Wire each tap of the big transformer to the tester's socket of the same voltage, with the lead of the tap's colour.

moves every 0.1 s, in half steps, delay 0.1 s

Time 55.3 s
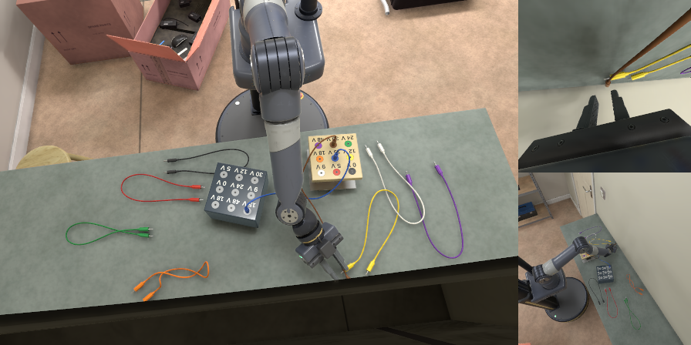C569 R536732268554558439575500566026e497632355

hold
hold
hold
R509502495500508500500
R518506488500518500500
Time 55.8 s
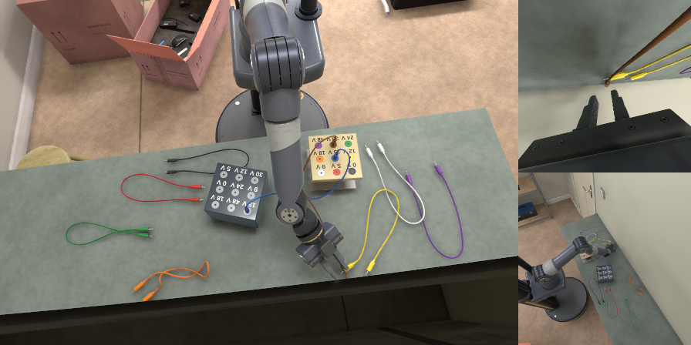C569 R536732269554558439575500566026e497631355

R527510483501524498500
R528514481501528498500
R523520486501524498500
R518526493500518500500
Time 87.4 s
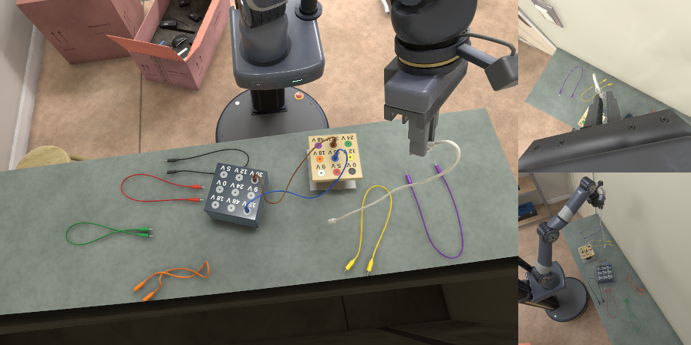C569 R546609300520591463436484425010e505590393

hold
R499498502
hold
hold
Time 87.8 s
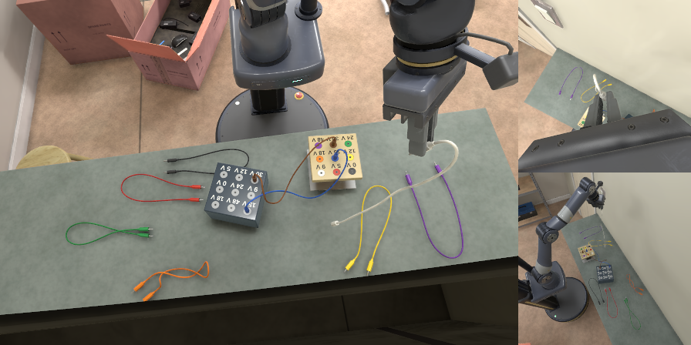C569 R546609301521590462436483425010e505590394

R459520474497496503500
R423548450491492505500
R415574455494492504500
R431588477497492503500
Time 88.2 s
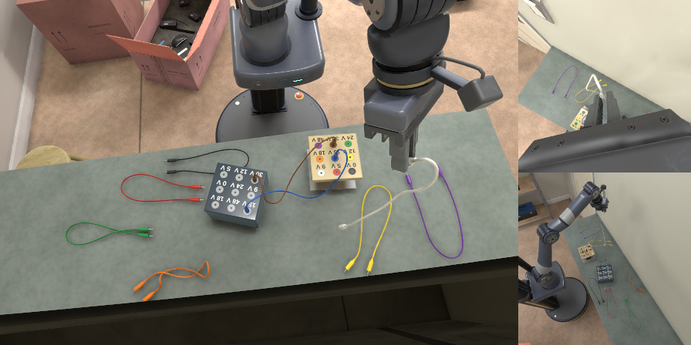C569 R538614295520590460438480424010e502589393

R444604494501490503500
R454610506506488502500
R459616515512490503500
R463614521514490504500
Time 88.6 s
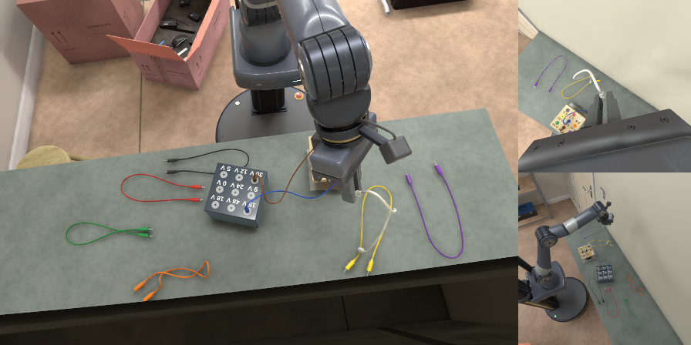C569 R526637292521590463445480419010e496587396

R462610523513492499500
R454612526513494495500
R446602529508496491500
R437592536504496484500
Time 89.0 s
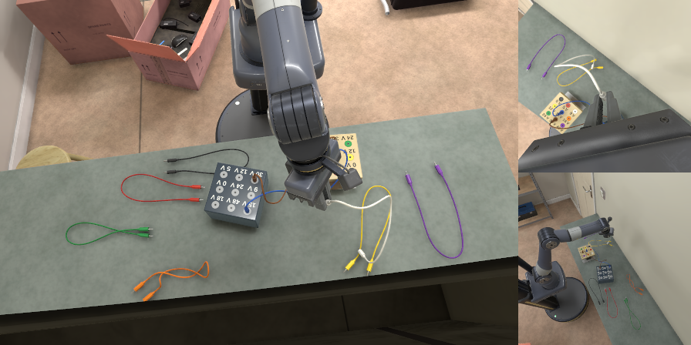C569 R517662297524593474450489414010e493588393

R423572543500496480500
R412556549497496477500
R406548553495496476500
R406546552492498477500
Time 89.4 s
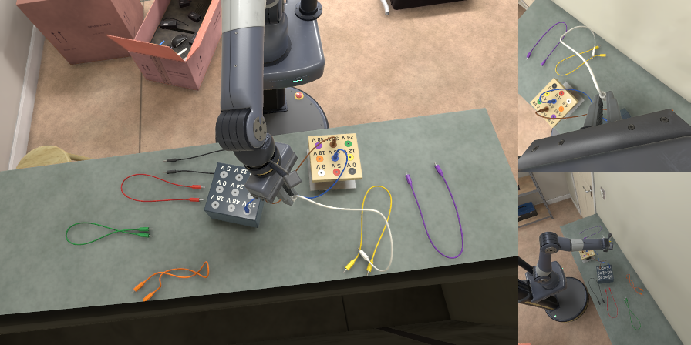C569 R504678304536590475451496413010e484588394

R408554552490498476500
R416560549492498479500
R437570536493498486500
R463574521495498491500
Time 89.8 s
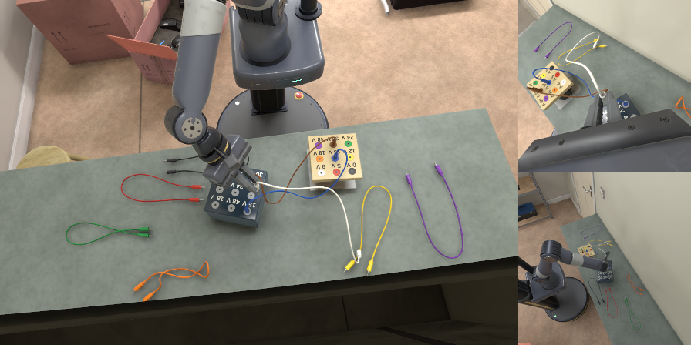C569 R482691316554579470452500412010e471590393

R482564512
R493546506498500499500
R501522503
R502506501500500500500
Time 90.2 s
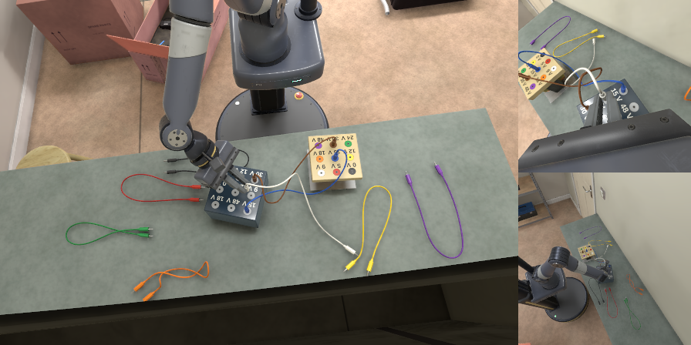C569 R476704319558575469453499412010e464596387

hold
hold
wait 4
R502500501
hold
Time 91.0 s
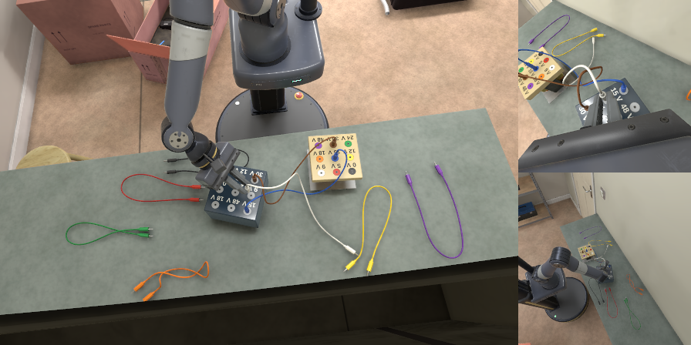C569 R477705319558575469453500412010e464596386

hold
hold
R501510503501500498500
R504520502501502498500
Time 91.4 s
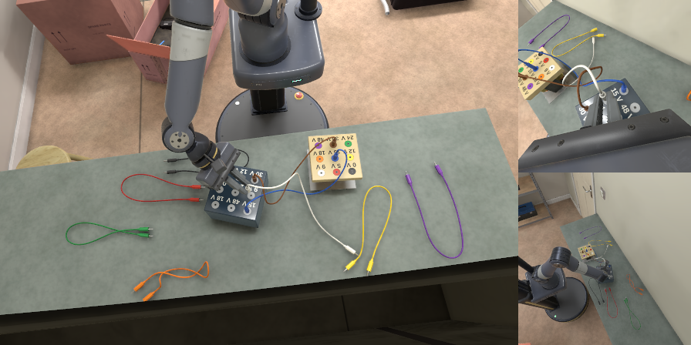C569 R477706319558575469453500412010e464596386

R504526500501502498500
R506526502501502498500
R504520502
R502514501
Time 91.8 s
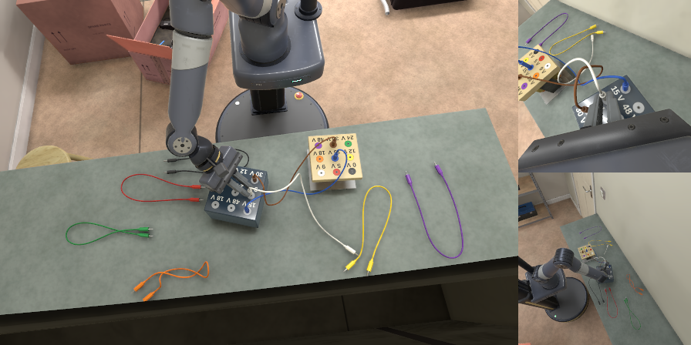C569 R478711319559575468452501412010e463599383

R499512502
R501512503
R501508503
hold
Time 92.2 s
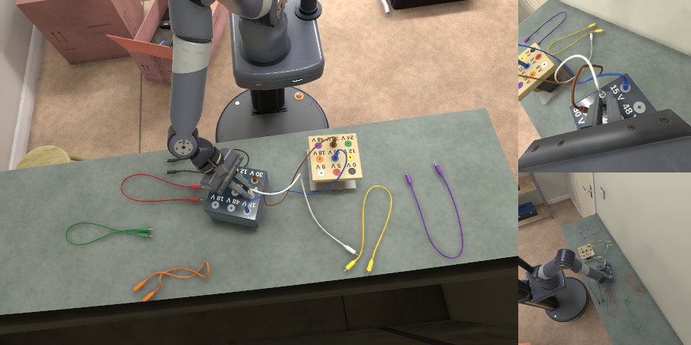C569 R478713319559574468451501413010e462601382

hold
R501512503
R501518503
R501520503
R501524503502500501500
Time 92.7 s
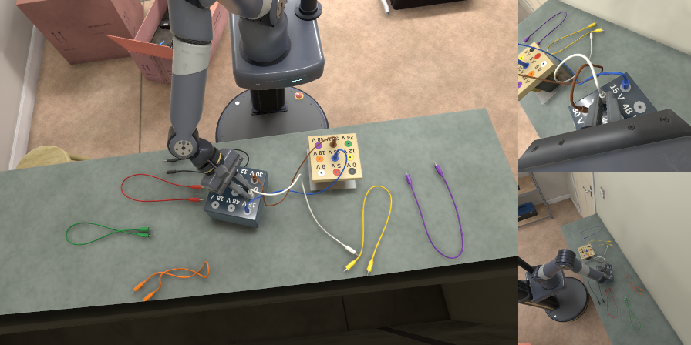C569 R478714319559574468451500413010e462601381

R501524503
hold
hold
R501508503
R501500503
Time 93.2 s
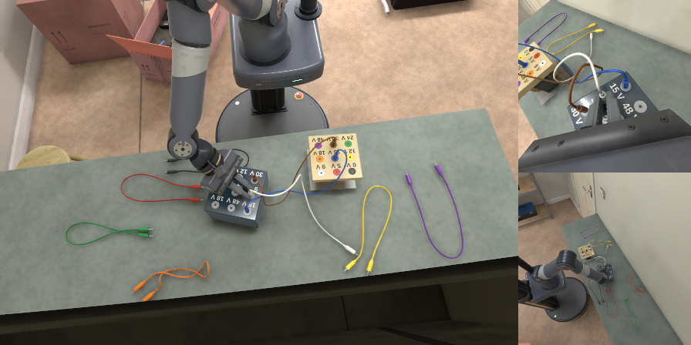C569 R478715319560573467451501413010e461602380

R501498503
hold
R501498503
hold
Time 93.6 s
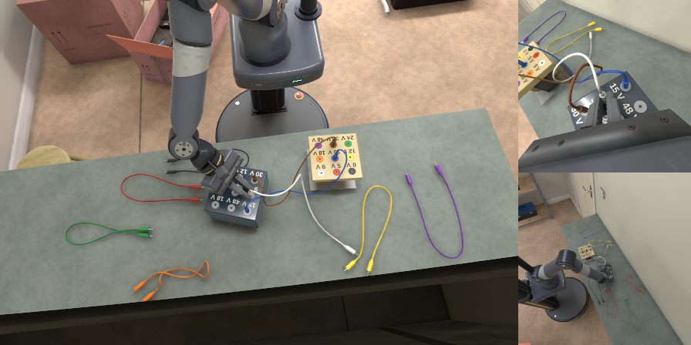C569 R478715319559574468451501413010e462602380

hold
R501498503500500500516
hold
hold
hold
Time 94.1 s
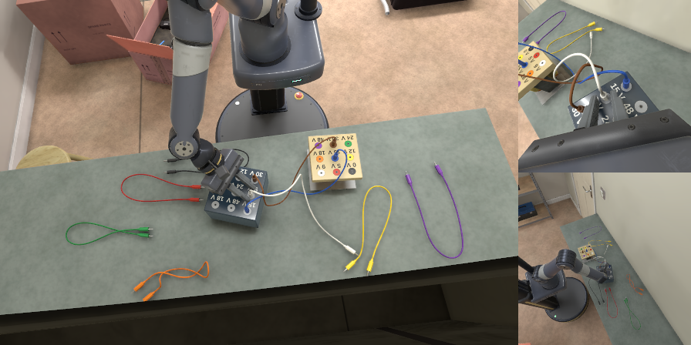C569 R478715319559574468451501413026e462602380

R494490504500502500500
R485474509500508500500
R479460513503520497500
R479450515509532493500
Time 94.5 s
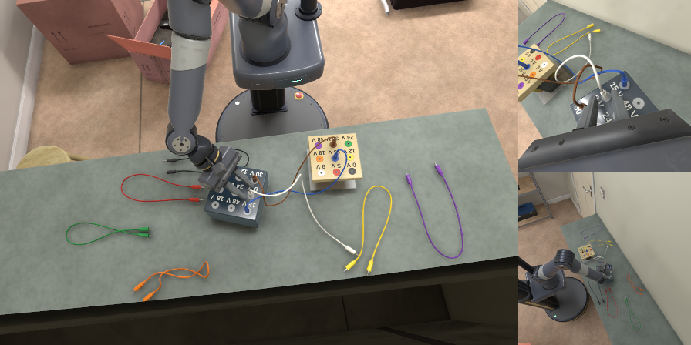C569 R476711320558574465447501415026e462600383

R490446509515540489500
R507442499519544486500
R528444490520544483500
R546450483522542479500
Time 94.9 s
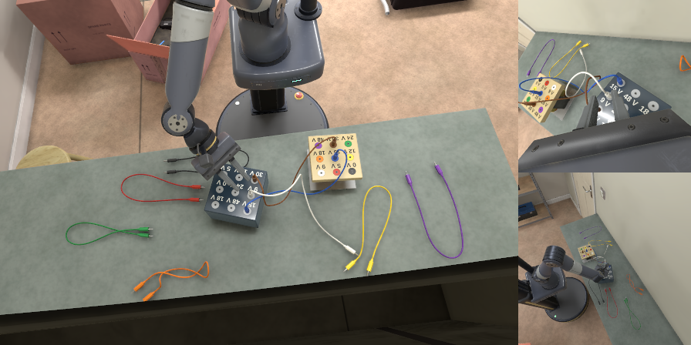C569 R475699321552574458425516436026e466592392

R556460476524542475500
R562470472524540473500
R563478470526538474500
R565484471526538474500
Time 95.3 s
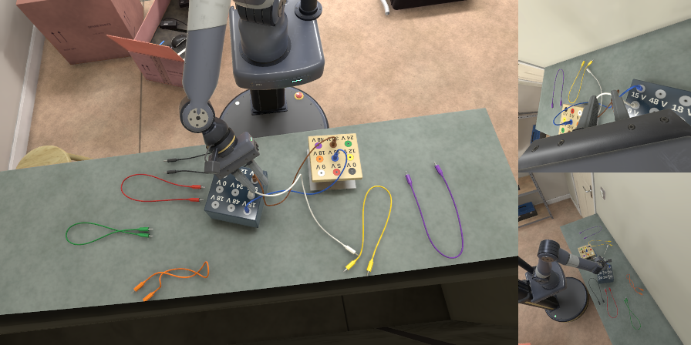C569 R488692315552573455415540467026e473588396

R565488471526536474500
R566492472527538472500
R564494473527538472500
R564496473528538470500
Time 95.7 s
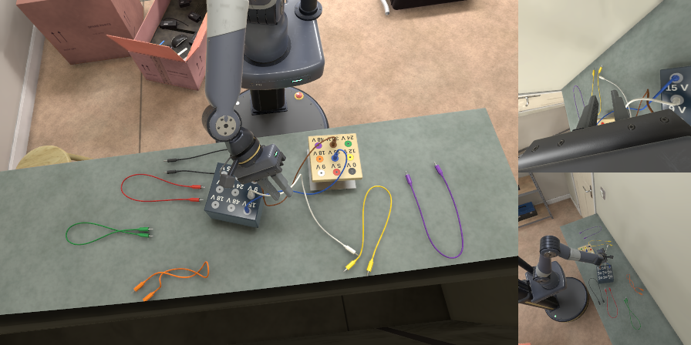C569 R502690309553572455420560502026e480588394

R560500471527536472500
R560504471529536473500
R559508473529536473500
R554516475529536473500
